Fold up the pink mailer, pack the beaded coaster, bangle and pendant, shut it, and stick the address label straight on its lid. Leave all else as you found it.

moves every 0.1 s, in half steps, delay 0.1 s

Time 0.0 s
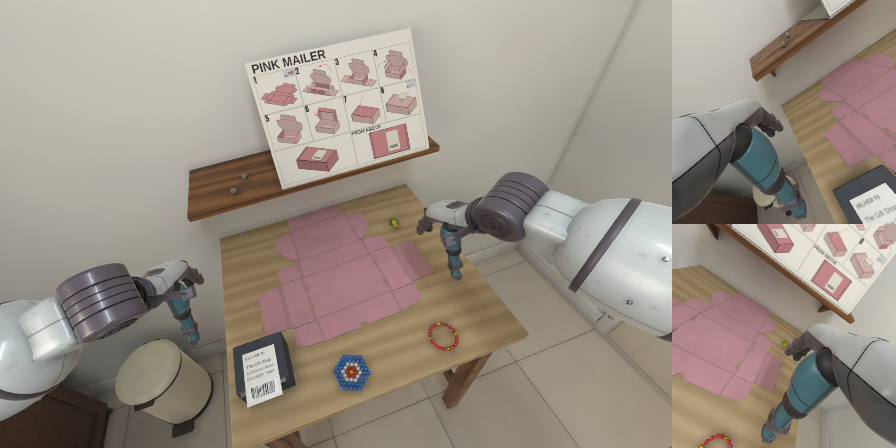C545 R543638364499600500472499596119t521486652i530630654m506630655e620581248 L406637337500600500527500404119t522514652i530370654m506370654e313610259

hold
R500496500 L500494500e503508504
R500484500e504502501 L500484500e507522509
R500468500e509500503 L500470498e514524510
R500456500e509490503 L500458500e516514510
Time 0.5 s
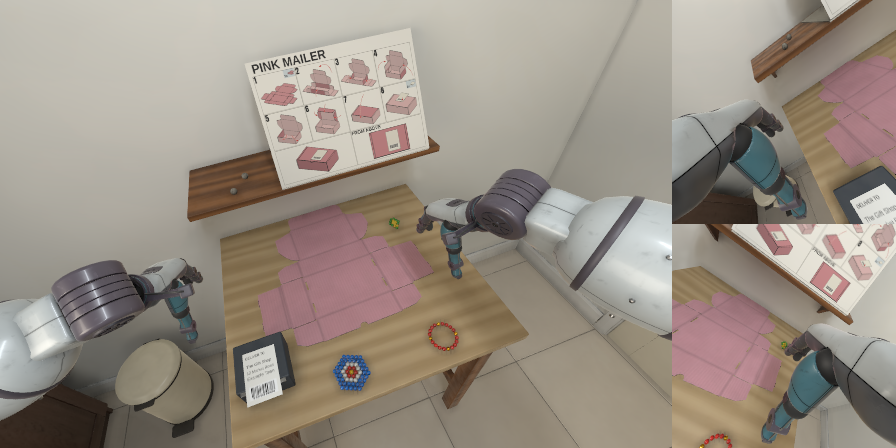C545 R543635364499600501472499596119t521486652i530630654m506630655e621581248 L406635337501600500527500404119t522514652i530370654m506370654e313612260

R500448498e507484503 L502448500e520504511
R500448498500500500500e505482503 L502448498500500502500e520498511
R500452500e505478503 L500452500e515490506
R500456500e503476504 L500456502e515486504
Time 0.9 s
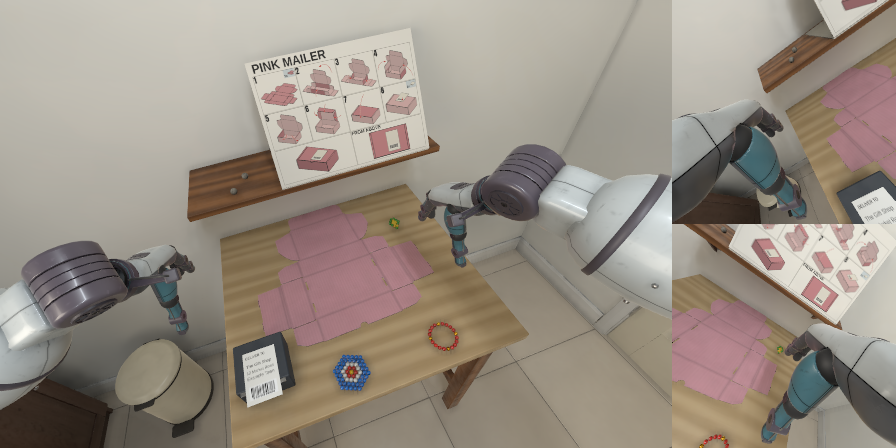C545 R543624364499600501472499596119t521486652i530630654m506630655e622578249 L406624337500600500527500404119t522514652i530370654m506370654e317613262

R500454502e503474504 L500454502e513482504
R500458502e503474504 L500458500e512482502
R500458500e502472502 L500460500e512482502
R500456500e502470502 L500456500e512482502
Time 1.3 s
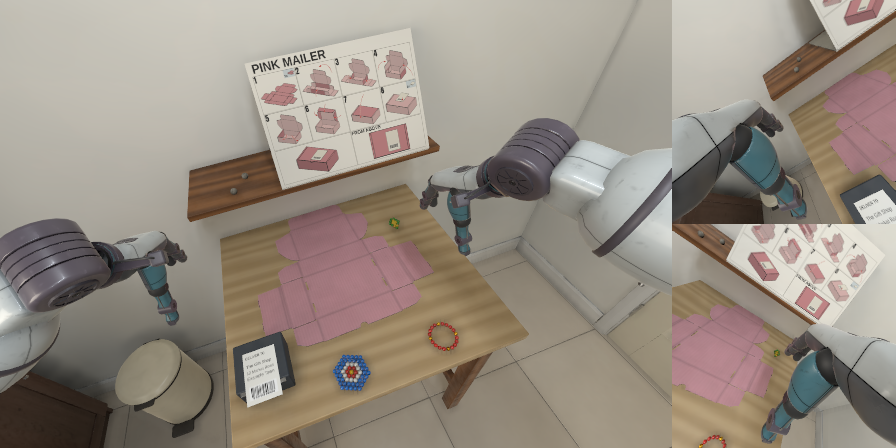C545 R543615364499600501472499596119t521486652i530630654m506630655e623573250 L406614337500600500527500404119t522514652i530370654m506370654e320610263

R500456500e500466502 L500458500e512482502
R500458500e500466502 L500458500e514484502
R500460500e500464502 L500460500e517488503
R500466500e500464500 L500466500e518492501
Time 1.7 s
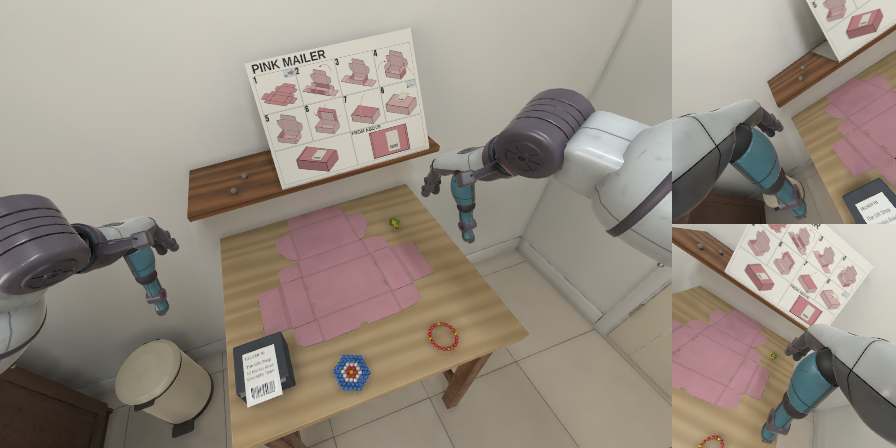C545 R543605364499600501472499596119t521486652i530630654m506630655e623566250 L406605337500600500527500404119t522514652i530370654m506370654e323606264

R498478500e500470502 L500480502e518502501
R498494502e500488502 L500494502e517516503
Re500500502 Le511518504
hold
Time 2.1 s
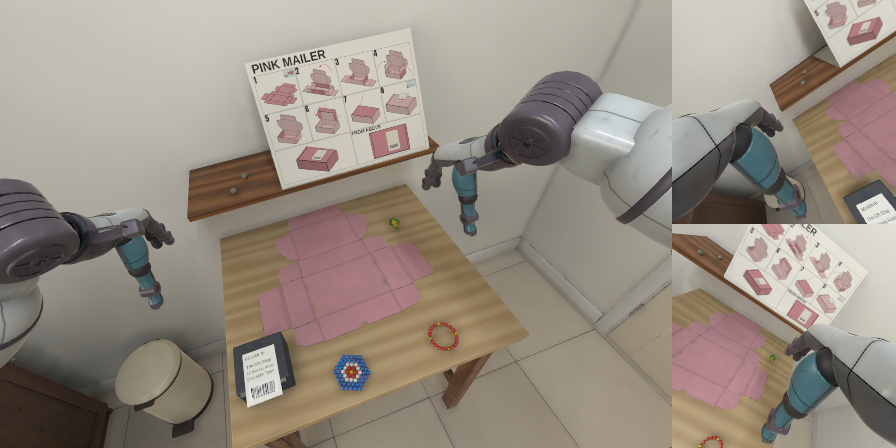C545 R543602364499600501472499596119t521486652i530630654m506630655e623560250 L406602337500600500527500404119t522514652i530370654m506370654e326607264

R500494500500500500500 L500496500500500500500
hold
R500498498
B500498500
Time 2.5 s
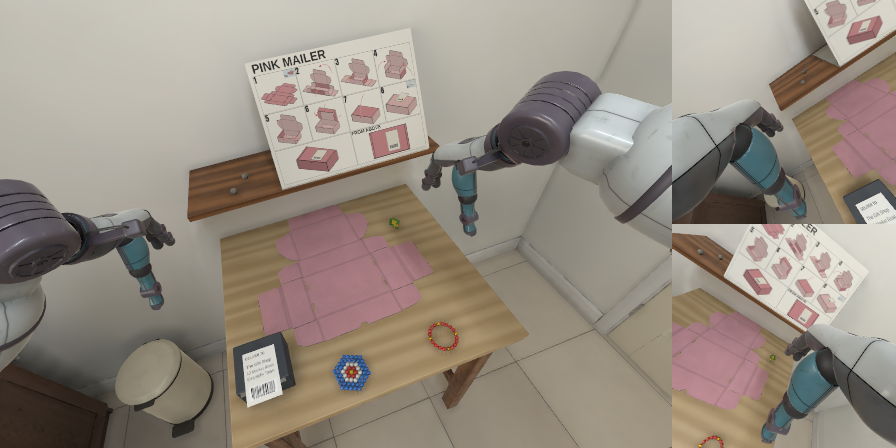C545 R543602364499600500472499596119t521486652i530630654m506630655e623560250 L406602337500600500527500404119t522514652i530370654m506370654e327608264

B499495500
B499491501
B498487501
B498483501
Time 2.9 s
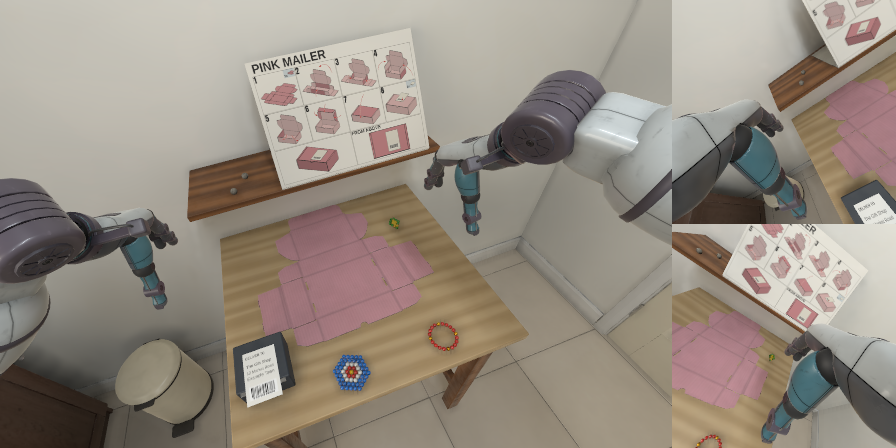C545 R544602365499600500472499596119t521486652i530630654m506630655e625560251 L408602337501600500528500404119t522514652i530370654m506370654e329608264

B498479501
B497476502
B497473502
B496470502
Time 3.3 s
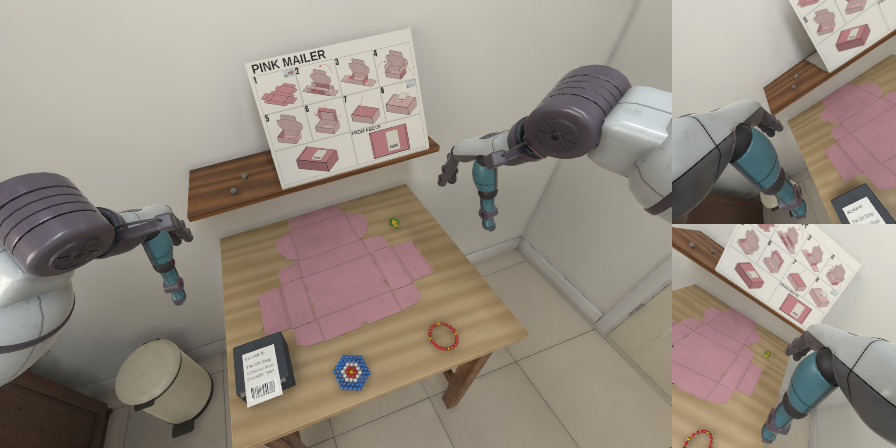C545 R553602367499600500472499596119t521486652i530630654m506630655e633560253 L416602339501600500528500404119t522514652i530370654m506370654e337608265

B496468502
B496466502
B496464502
B496462502
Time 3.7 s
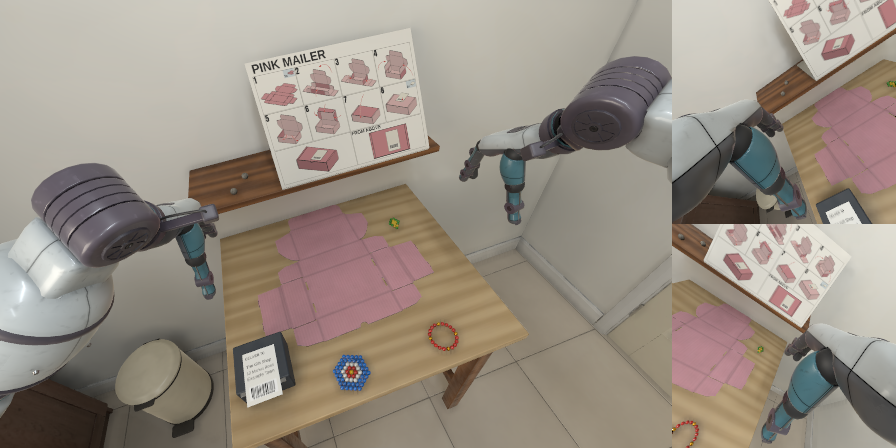C545 R566602369499600500471499596119t521486652i530630654m506630655e646560256 L429602340500600500528500404119t522514652i530370654m506370654e349608267

B495461502
B495460503
B495460503
B495460503
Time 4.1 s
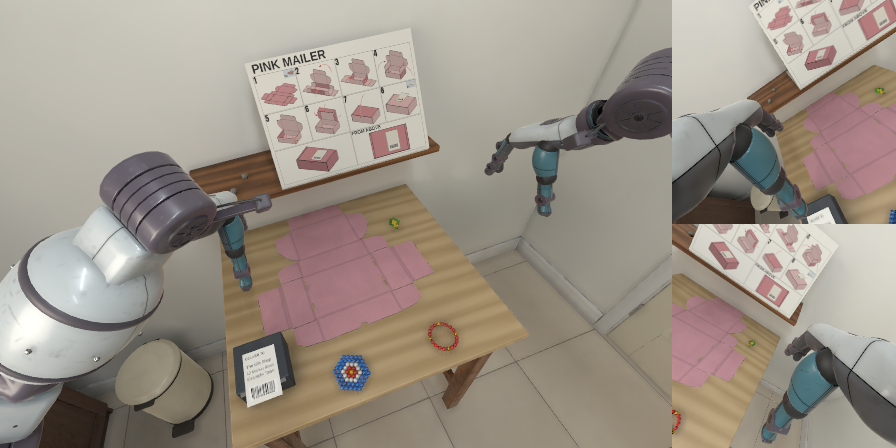C545 R581602373499600500470499596119t521486652i530630654m506630655e661560260 L445602343500600500529500404119t522514652i530370654m506370654e365608269

B495461502
B496462502
B496464502
B496466502
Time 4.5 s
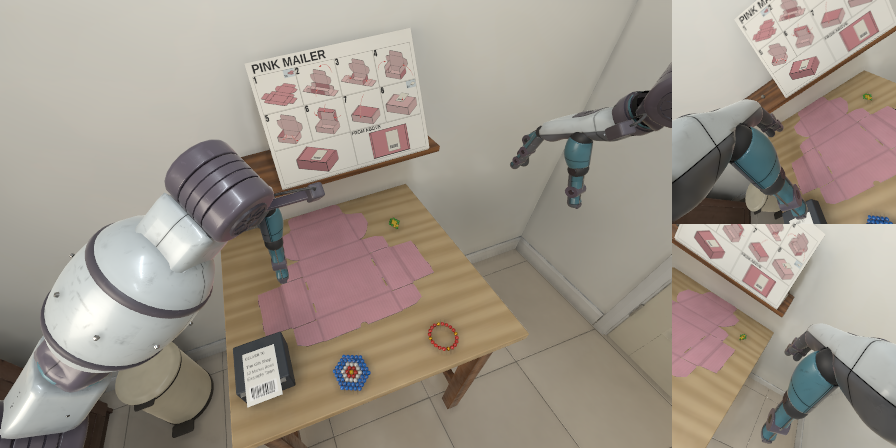C545 R596602376499600500470499595119t521486652i530630654m506630655e677560264 L460602346500600500530500405119t522514652i530370654m506370654e381608271

B496468502
B496470502
B497473502
B497476502
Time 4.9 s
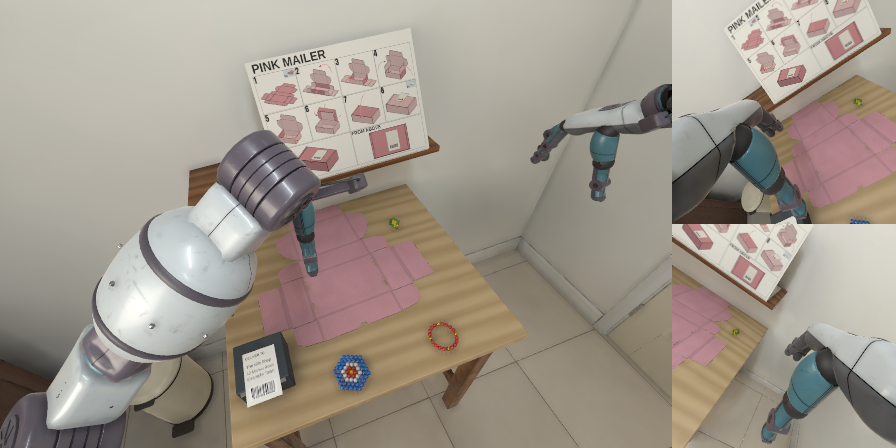C545 R608602379499600500469499595119t521486652i530630654m506630655e690560268 L472602348500600500530500405119t522514652i530370654m506370654e394608272

B498479501
B498483501
B498487501
B499490501
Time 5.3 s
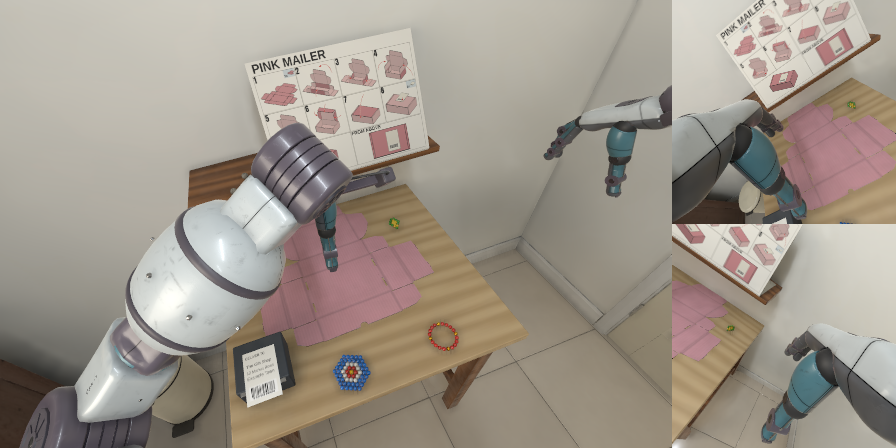C545 R616602382499600500469499595119t521486652i530630654m506630655e699560270 L480602349500600500531500405119t522514652i530370654m506370654e403608274

hold
B500498500
hold
hold
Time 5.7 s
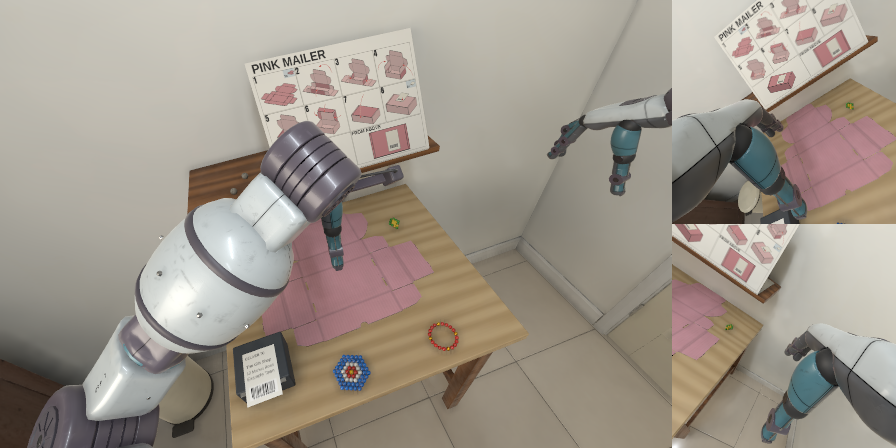C545 R617602382499600500469499595119t521486652i530630654m506630655e702560271 L482602350500600500531500405119t522514652i530370654m506370654e405608274

hold
hold
hold
hold
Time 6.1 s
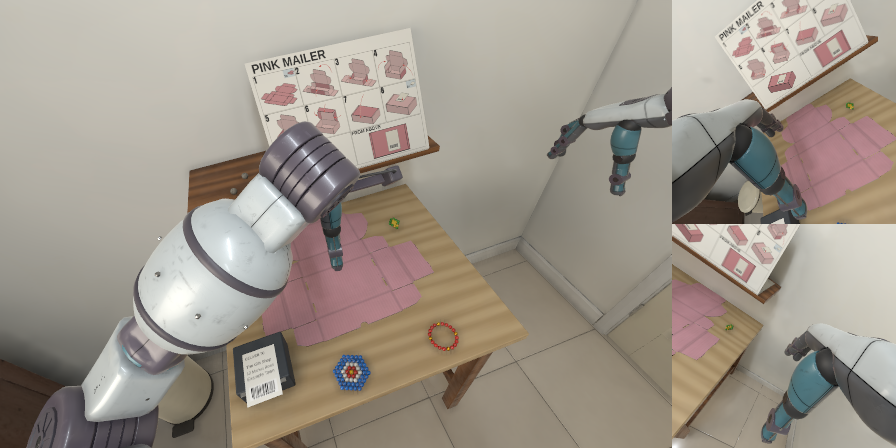C545 R617602382499600500469499595119t521486652i530630654m506630655e702560271 L482602350500600500531500405119t522514652i530370654m506370654e405608274

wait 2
Ri498500500m500484500
Ri495500500m500452488
Ri493500499m502431459
Ri494500499m503445442
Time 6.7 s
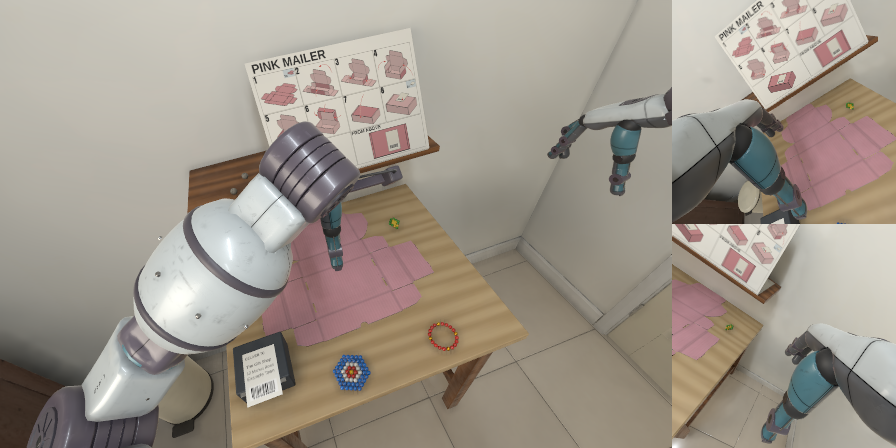C545 R617602382499600500469499595112t521486652i528629654m506610653e702560271 L482602350500600500531500405119t522514652i530370654m506370654e405608274

Rm503474453
hold
hold
Rm500499498
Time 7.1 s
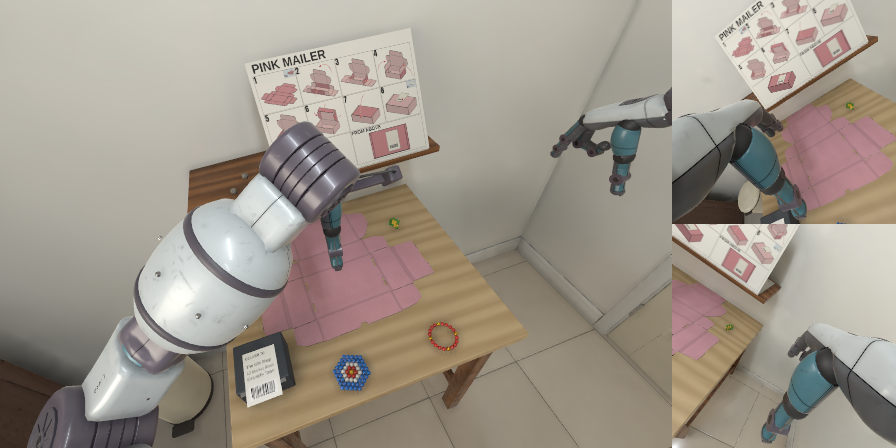C545 R617602382499600500469499595085t521486652i522629653m509555595e702560271 L482602350500600500531500405119t522514652i530370654m506370654e405608274

R494504499t500503501i500497501 L500504502t500499500i500501500m500502500
R464522489500500502500 L498520511502500498500t500498501m500501500e486498486
R432540480t500501500i500495502 L493536521505500493500t500487503i500509502m500507500e473494472
R413550477503500504500t500503500 L490546526507500493500t500494501i500505501m500503500e468492467
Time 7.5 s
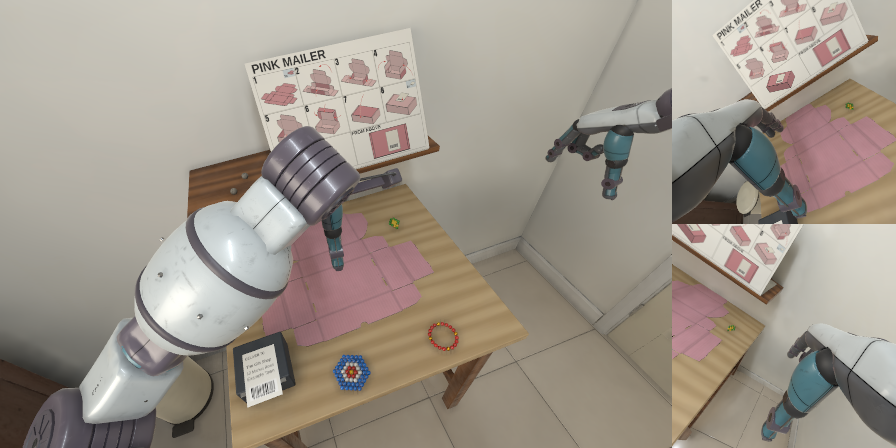C545 R613605380498600500469499595081t522489653i522627653m509554593e701559272 L482604351501600501531500405119t522512652i530372654m506371654e404608273

R409550476t500504501i500492502 L488548526507500493500i500506500m500505500e470496466
R413552475503498506500t500513503i500484502m500500497 L492548526507500491500t500500499i500503499m500505500e479510471
R415550477503498506500t500504501i500498500m500501500 L494546527507500491500t500497500i500504500
R415552477503498506500t500503500i500501499m500500501 L494548527507500491500t500494499i500505500m500505500
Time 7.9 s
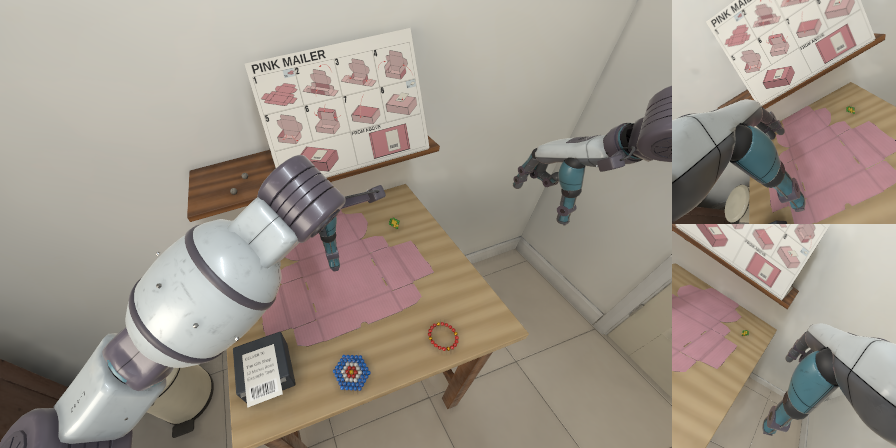C545 R594616375496600502468497595067t522496654i522614656m509554591e695548278 L480614357507600505531503405105t522505654i530380654m506378654e399607267

R413552477503500506500i500502499 L492546528507500493500t500494499i500506500m500505500
R413552475503500506500t500501499 L490548526507500493500t500497500m500505500
R413550475503498506500t500503499i500497499 L492548526507500491500t500496500i500505500m500505500
R413550475501498506500i499497499 L492548526507500491500t500495500i500506500m500505500
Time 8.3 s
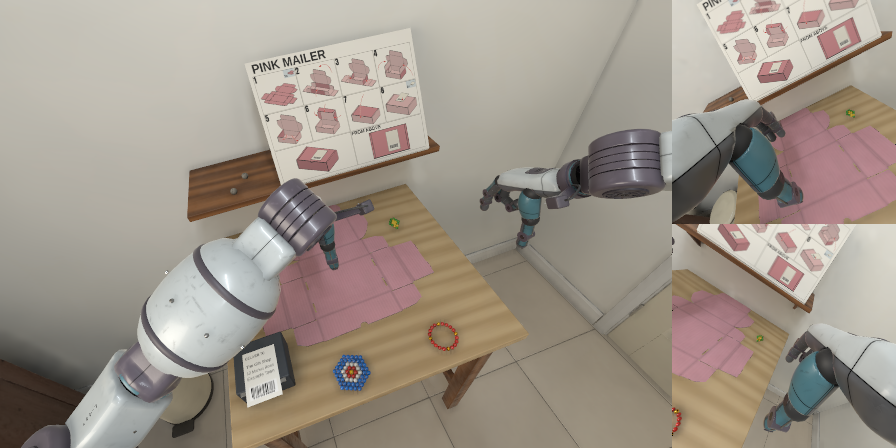C545 R575627370494600504468495595067t522498654i522616655m509554593e685538289 L479624363512599509531505405093t522499653i530386654m506384654e398614263

R413552477501500506500t499505500i499496500 L494548525507500493500t500494500i500506500m500506500e497528478
R415552477503500506500t500505500i500494500 L494548527507500493500i500505500m500505500
R415552477503500506500t500507500i500494500 L494546527507500493500t499495500i500506500m500506500
R413552475503498506500 L492548526507500493500i500506500m500505500
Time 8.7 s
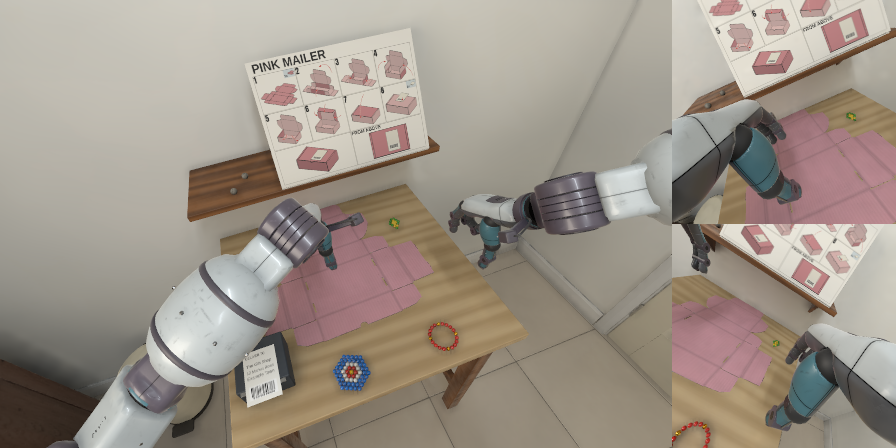C545 R557638365491599505468493594058t522503653i521610655m509554593e672535304 L477634369517598513531507405081t522493653i530393654m506391654e398620259

R413550477503498506500t500505500i500495498 L492546526507500493500t500495500i500505500m500506500
R413550477503500506500t500505500i500494496 L492548526507500493500t500494500i500505500m500505500
R415552477503500506500t500505499i500494493 L492548528507500491500t500491500i500505500m500506500
R415552477t500505498i501496493 L492548528507500491500t500490500i500505500m500505500e501526484
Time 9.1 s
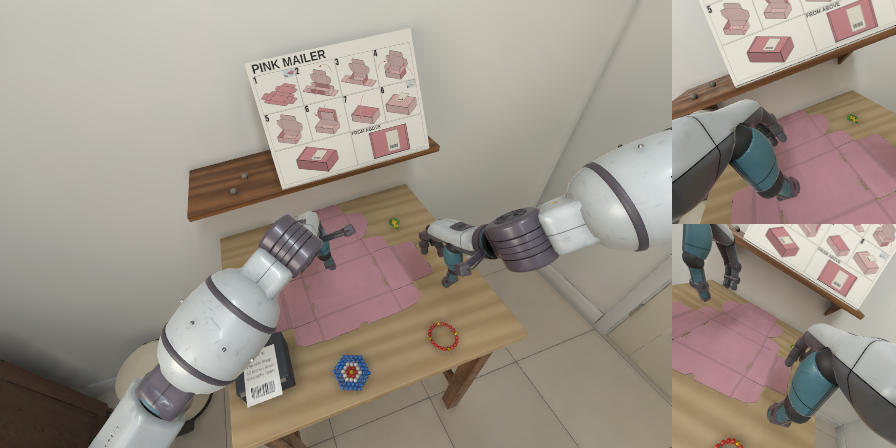C545 R538648360488599506468490594048t522510653i522602651m509554593e655538320 L476644374522596517532509406068t521487653i530400654m506397654e399627256

R413552477503498506500t500505494i501496493 L494546525507500493500t500491500i500505500m500506500e502524486
R413550475t500505493i501496493 L492546526509500493500t500492500i500505500m500505500e504526485
R415552475503498506500t501505491i502496492e432578555 L492548526509500493500t500497500i500506500m500506500
R413550475t501505490i501496492e445610551 L492548526507500493500t500497500m500507500
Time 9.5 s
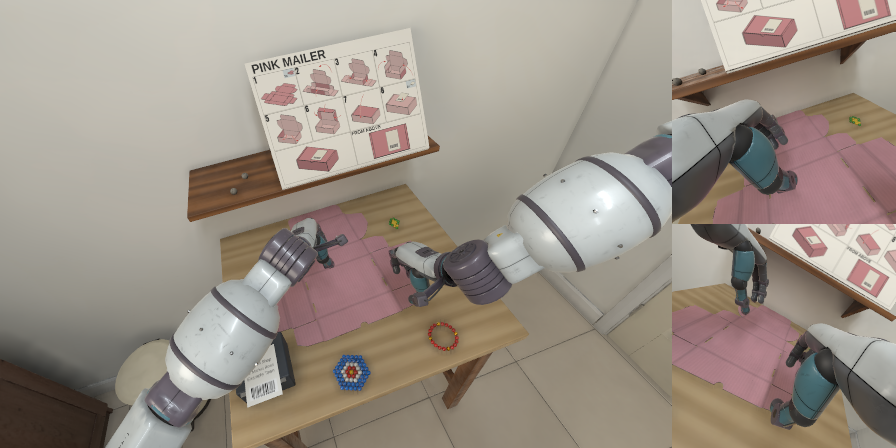C545 R520659355485599507467488594037t522517647i523596642m509554593e636545333 L475654380527594521532512406050t521476654i530407654m506404654e400633253

R422550478501500506500t501504491i501498495e442598542 L494544525505500493500t500497500i500505500m500505500
R451532487t501504492e459552525 L499528516503500495500t500496500i500505500m500505500e505516493
R481508497t500503500i500497499m500500499 Lt500496500m500504500
R500496498502500502500t500506501i501494498m500499496 L500494498t500492498i500504499m500503499
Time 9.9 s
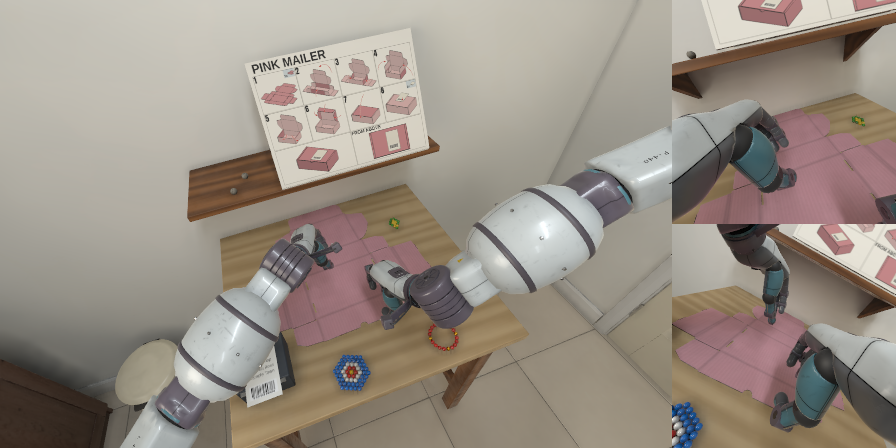C545 R506667352483598508467487594030t523523636i524593635m509554593e624563342 L474661385531592524532513406040t521473654i530413654m506411654e401638252

Rt500500499i500501500m500501500 L503504495t500499500i501500500m500501500
Rt501499496i500503500m500500501 Lt500497499i500502500m500501500
Rt501498496 Lt501492498i500506499m500503499
Ri500501500m500500501 Lt500501500i500499500m500501500
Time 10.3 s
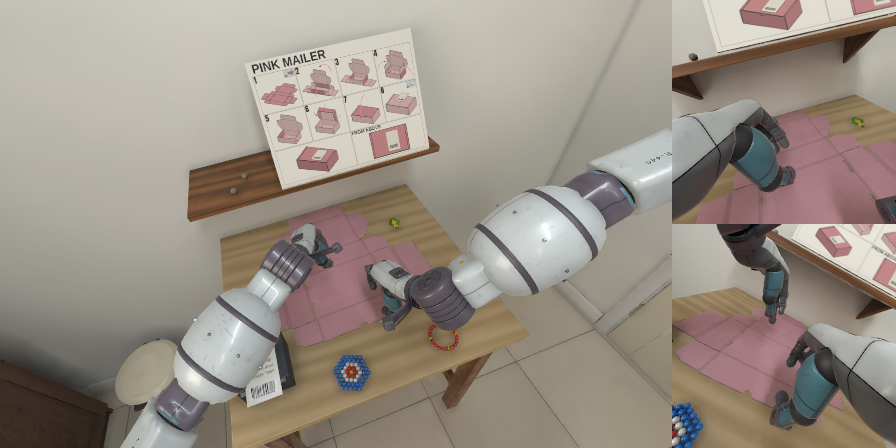C545 R506667351482598508467486594029t524524634i525592635m509554592e624563342 L474661384531592524532514406034t522468653i530415654m506413654e401637252

hold
L500500500
hold
hold
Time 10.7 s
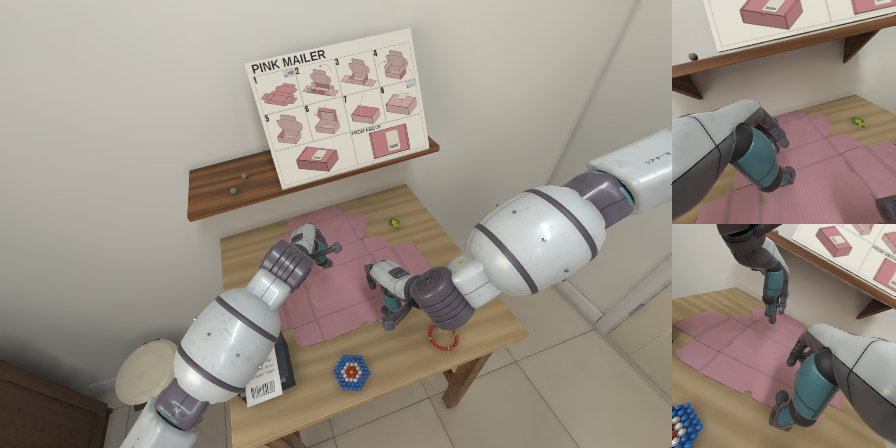C545 R506667351482598508467486593029t524524633i525593635m509554593e624563342 L474661384531592524532514406035t521470653i530414654m506414654e401637252

hold
hold
R500520502 L505516505i500499500
R499542504 L512534512t500496500i500502500m500501500
R497554507 L515546516t500500501i500500501
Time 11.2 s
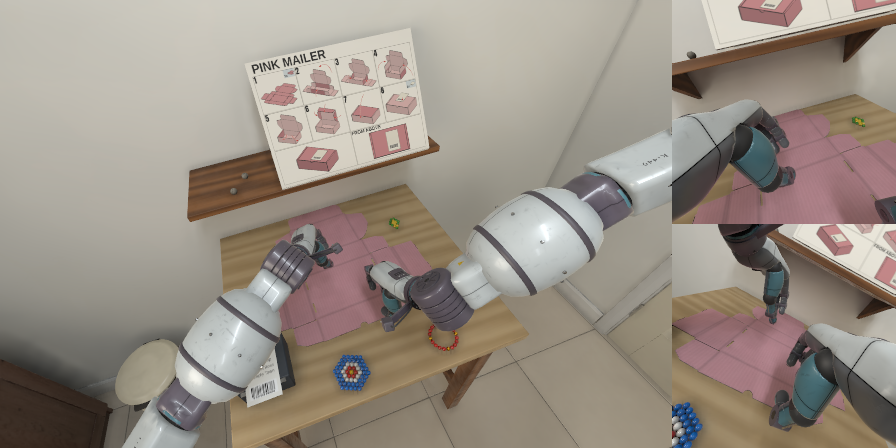C545 R506670351482598509467486593029t524524633i525593635m509554593e624564342 L474663385531592524532514406035t521470653i530413654m506414654e402638252

R497550509 L513544516502500500500t500499500i500501500
R499550506 L514542514t500493499i500504499m500503500
R499546504500502500500 L514540512t500499500i500502500m500501500
R498528502 L509524509t500501500
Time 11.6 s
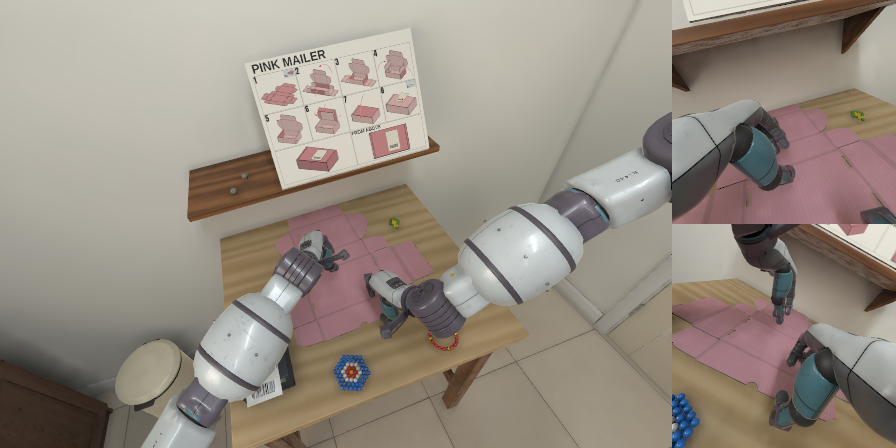C545 R506681353483598508467486594029t524524633i525593635m509554593e621571344 L478672388531592524532514406028t521465653i530417654m506417654e406643253

R498510502
hold
hold
hold
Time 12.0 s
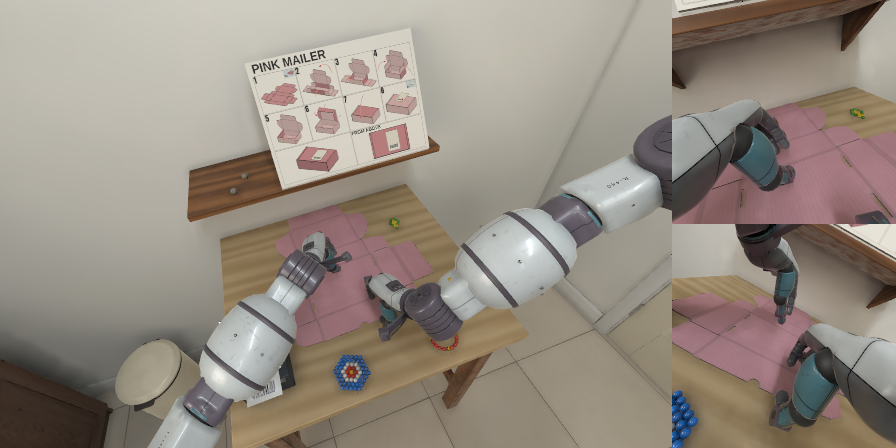C545 R506683353483598508468486594029t524524633i525593635m509554593e620574344 L478674389531592525532514406031t521468653i530416655m506416654e407645254

hold
R500512500 L500520500e497500496
R500524502 L498538498
R500528502 L498550498
R498524502 L500544500500502500500
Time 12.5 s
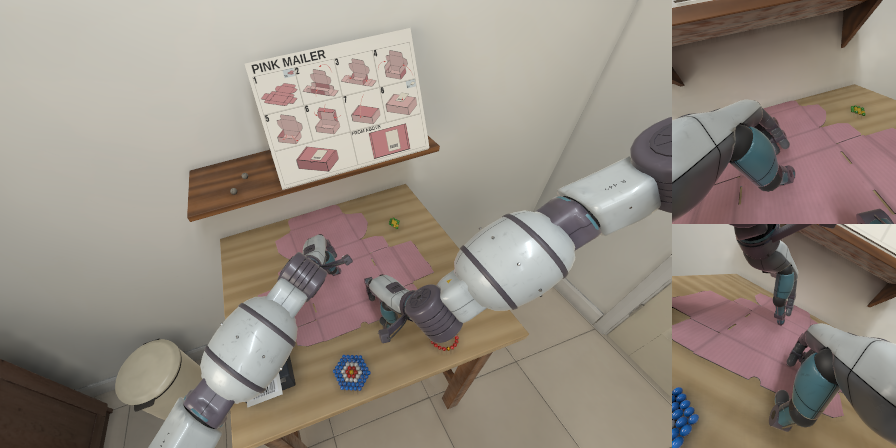C545 R506686353483598508468486594029t524524633i525593635m509554593e620576344 L478678389531592525532514406032t521468653i530416655m506416654e407645253

R500520500 L500526500
R500516500 L500508500
R500510500
hold
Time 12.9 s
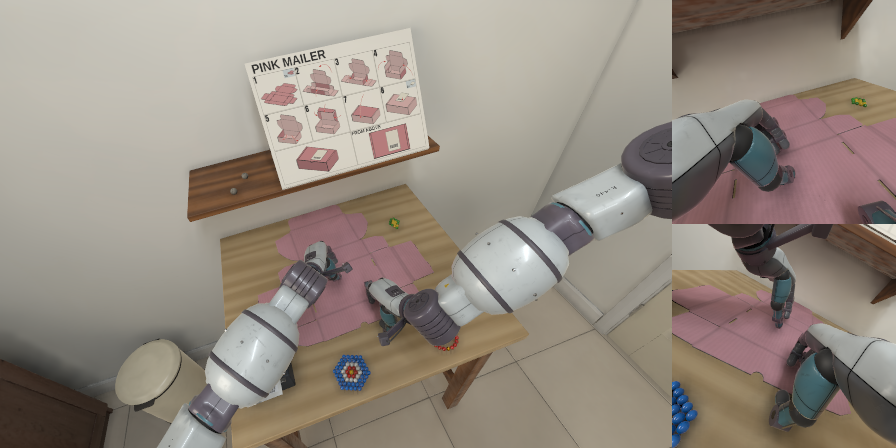C545 R505689354483598508468487594029t524524632i525593635m509554593e619578345 L478684389531592524531514406031t521468653i530416655m506416654e408648252

hold
R500508502502500502500t500498502
hold
L500504502t500501501
Rt500498502 L500510502
